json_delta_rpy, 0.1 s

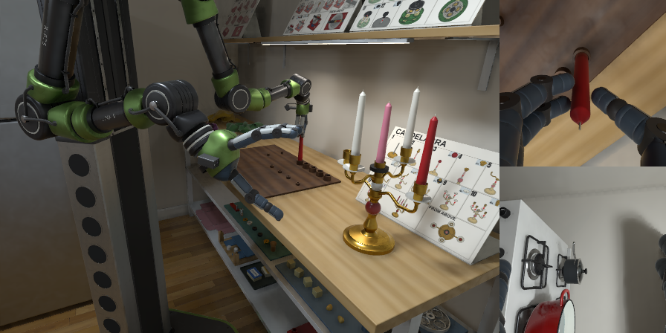R 437 -284 343, 97 -18 -14, 14 -2 99, 126, tips 0 -75 146, 12 74 147, -12 74 147. L 381 671 162, 0 0 -100, 21 98 0, 16, tips 0 16 146, 12 -16 147, -12 -17 147. Base. Camera 504 -754 535, -23 90 -36, 97 25 0

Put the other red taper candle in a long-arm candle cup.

{"left": {"grip": 0.05, "thumb": {"thumb_x": 0.0, "thumb_y": -1.9, "thumb_z": 0.0}, "index": {"index_x": 0.0, "index_y": 1.9, "index_z": 0.1}, "middle": {"middle_x": 0.0, "middle_y": 1.6, "middle_z": 0.0}}}
